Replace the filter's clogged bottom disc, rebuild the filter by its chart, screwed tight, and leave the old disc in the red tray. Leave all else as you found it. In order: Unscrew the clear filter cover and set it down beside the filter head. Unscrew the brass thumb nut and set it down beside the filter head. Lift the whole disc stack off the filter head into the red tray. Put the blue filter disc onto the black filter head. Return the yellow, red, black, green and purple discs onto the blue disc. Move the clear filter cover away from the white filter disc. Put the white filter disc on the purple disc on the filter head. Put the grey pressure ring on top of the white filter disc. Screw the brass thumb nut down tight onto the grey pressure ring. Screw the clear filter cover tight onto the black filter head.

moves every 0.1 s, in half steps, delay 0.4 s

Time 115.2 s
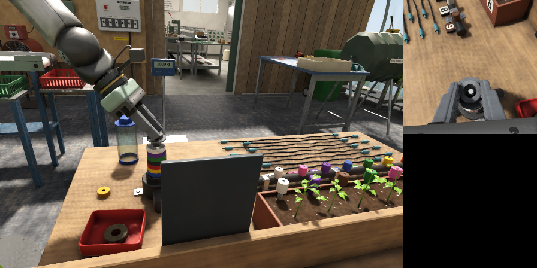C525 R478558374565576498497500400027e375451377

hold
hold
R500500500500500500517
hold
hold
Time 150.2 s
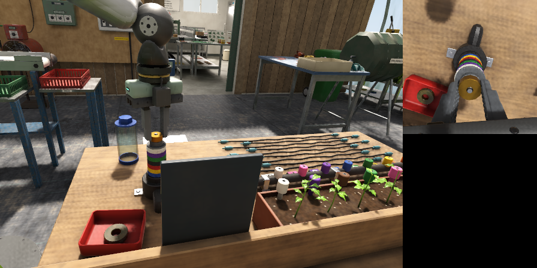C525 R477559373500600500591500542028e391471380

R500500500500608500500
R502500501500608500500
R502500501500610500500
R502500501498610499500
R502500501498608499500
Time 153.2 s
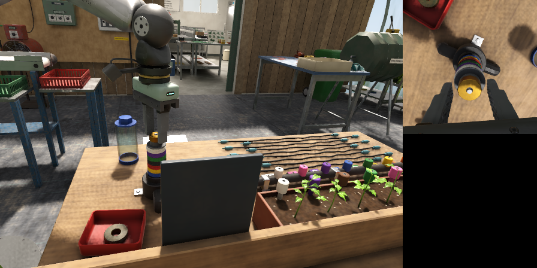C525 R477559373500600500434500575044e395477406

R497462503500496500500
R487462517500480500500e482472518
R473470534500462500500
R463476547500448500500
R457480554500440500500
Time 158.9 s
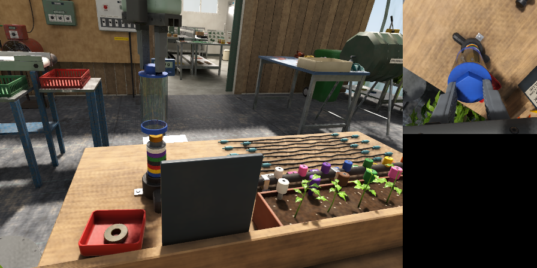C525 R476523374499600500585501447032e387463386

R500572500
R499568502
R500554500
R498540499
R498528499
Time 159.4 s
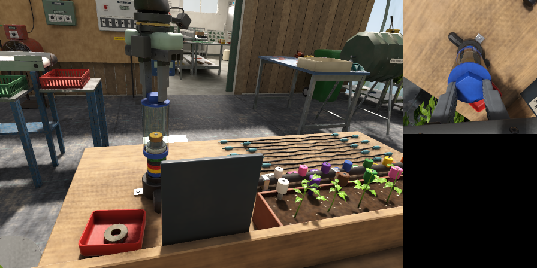C525 R477539373499600500585501447032e389466387

R500520500
R500512500
R499504502500498500500
hold
hold
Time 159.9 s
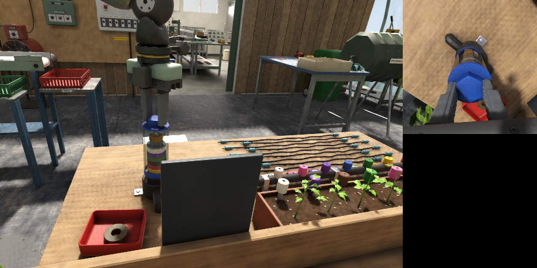C525 R477550373500600500585500447032e390468387

R501504502500548500500
R501504502500596500500
R501504502500614500500
R501504502500616500500
R501504502500616500500
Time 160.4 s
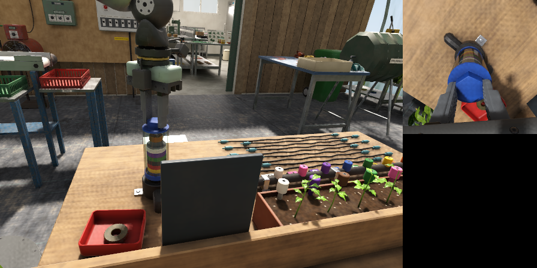C525 R476550373500600500577500436032e391468387

R502504501500616500500
R502504501498616499500
R502504499498616499500
R502504499498616499500
R501504498498618499500
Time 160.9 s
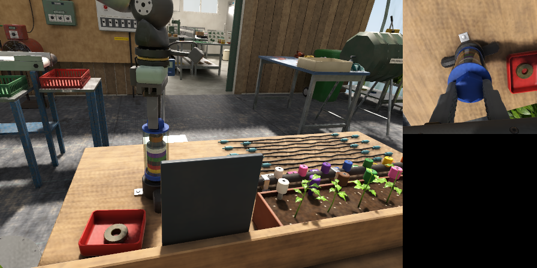C525 R476550373499600500480500402032e392469393

R501504498498616499500
R501504496498616499500
R499504496498616499500e506514529
R499504496498616501500
R499504498498618501500
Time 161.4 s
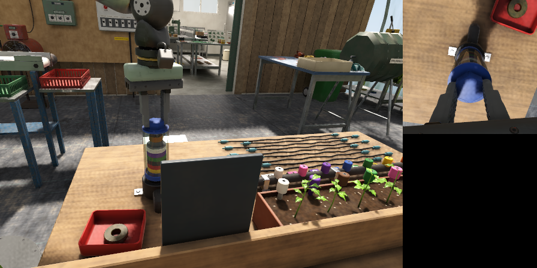C525 R477551374500600501404500472032e393471399

R497504497498618501500
R497504497498616501500
R497504497498616501500
R494502498499616502500
R494502498499608502500
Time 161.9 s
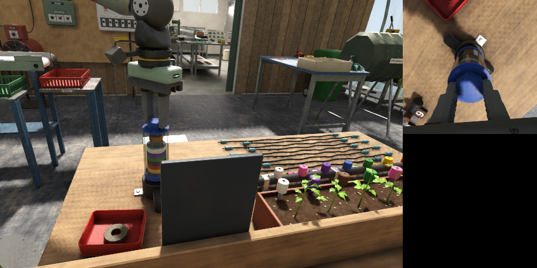C525 R477551374500600501431500572032e394475405

R494502498499568502500
R496500501499526502500
hold
hold
R500498500500500500500
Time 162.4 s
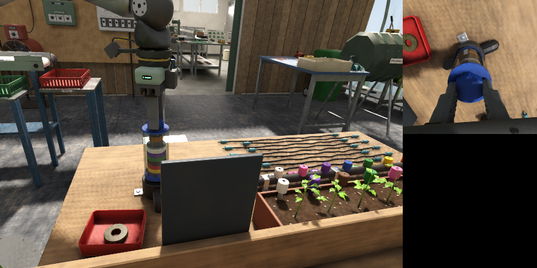C525 R477551373501600500516499599032e395477409

hold
hold
hold
R500500500500500500514
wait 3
R498500499500496500500
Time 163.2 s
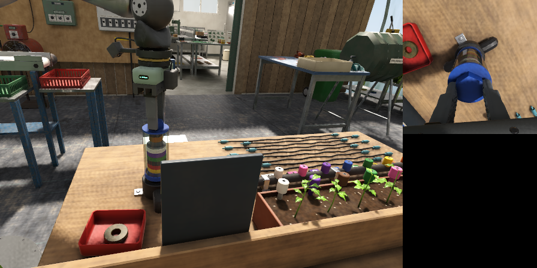C525 R477551373501600500519499598040e395478409

R498500501499460502500
R496502501499416502500
R498502501499392502500
R498500499500386500500
R500498500500384500500
R500500500502384501500
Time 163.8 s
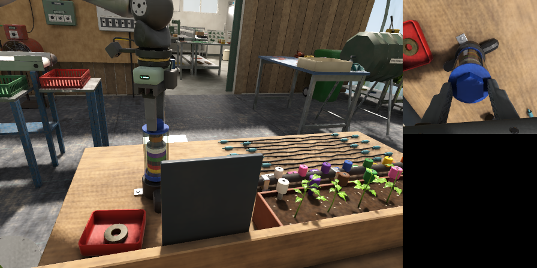C525 R477551373500600500506500600046e395477408

R500500500502384501500
R500500500500384500500
R500500500500386500500
R500500500500386500500
R500500500500384500500e498494485
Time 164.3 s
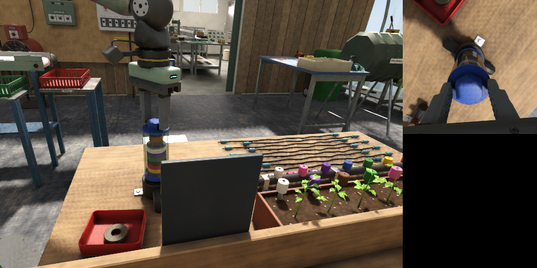C525 R477551373500600500411500545046e393473402

R500500500499384502500
R500500500499386502500
R500500500502386501500
R500500500502386501500
R500500500500386500500
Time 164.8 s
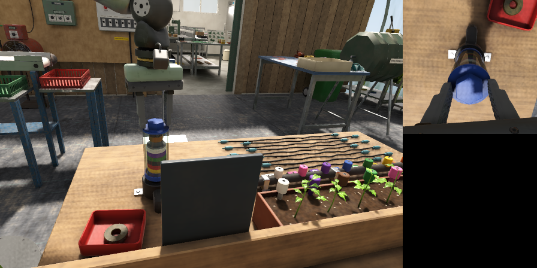C525 R477551373500600500419500441046e392470397

R500500500500384500500
R500500500500384500500
R501500498500386500500
R500500500500386500500
R500500500500384500500
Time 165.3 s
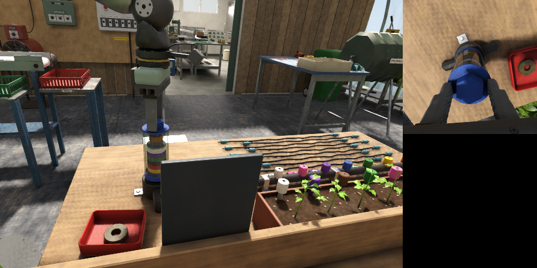C525 R477551373500600500514500401046e391469390

R500500500500384500500
R500500500500386500500
R500500500500388500500
R500500500500424500500
R500500500500470500500
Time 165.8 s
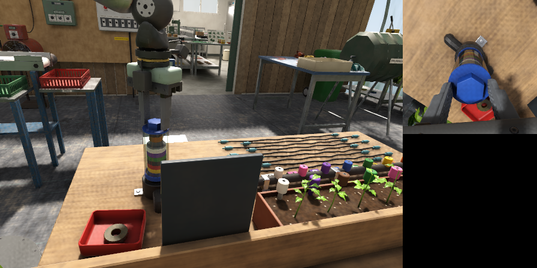C525 R477551373500600500595500468046e390468383

hold
hold
R500500500500502500460
R500500500500500500460
R500500500500500500460
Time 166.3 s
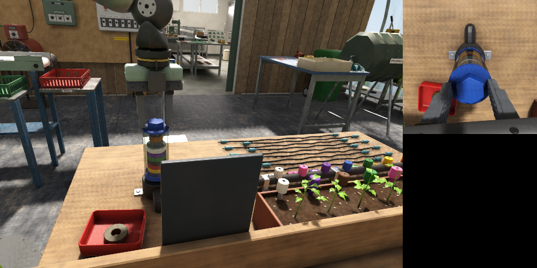C525 R477551373500600500594500533046e390469380

R500500500500500500490
R500500500500504500490
R500500500500540500490
R500500500500586500500
R500500500500610500500
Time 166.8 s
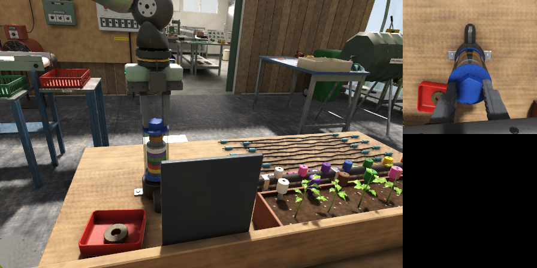C525 R477551373500600500594500533032e390469380

R500500500500614500500
R500500500500614500500
R500500500500614500500e505502531
R500500500500616500500
R500500500500616500500
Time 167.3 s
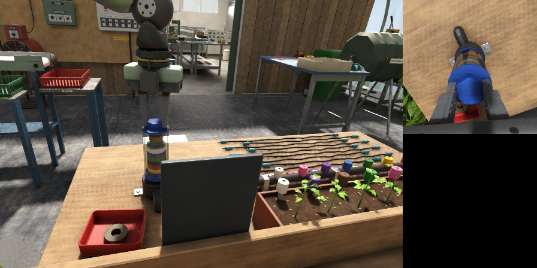C525 R477551373500600500595500470032e390469384

R500500500500614500500
R500500500500614500500
R500500500498616499500
R500500500498616499500
R500500500498614499500
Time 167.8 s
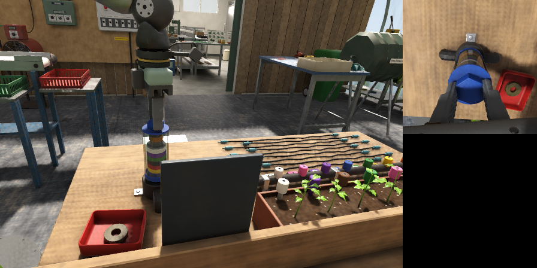C525 R477551373500600500528500404032e391469390

R500500500498616499500
R500500500498616499500
R500500500498614499500
R500500500498614499500
R500500500498614499500
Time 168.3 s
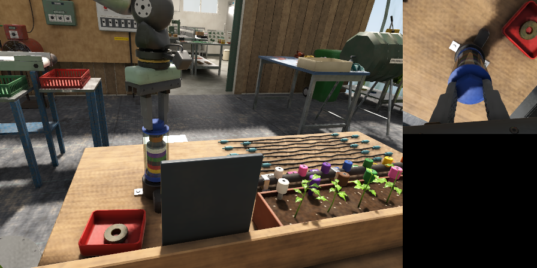C525 R477551373500600501421500439032e393471397

R500500500498616501500
R500500500498616501500
R500500500498614501500
R500500500499614502500e505520525
R500500500500616500500
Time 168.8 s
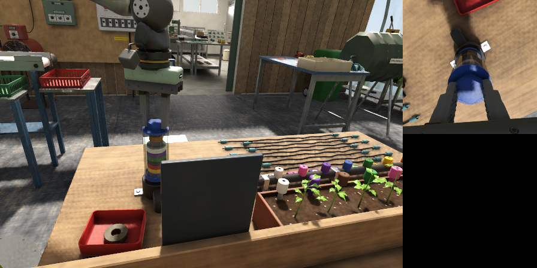C525 R477551373500600501409500542032e394473403

R500500500499612502500
R500498500499576502500
R500498500499530502500
hold
hold
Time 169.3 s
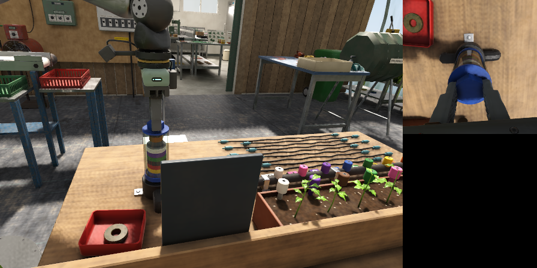C525 R477552373500600500495500600032e395477409

R500498500499500502514
hold
hold
hold
R498502499500482500500
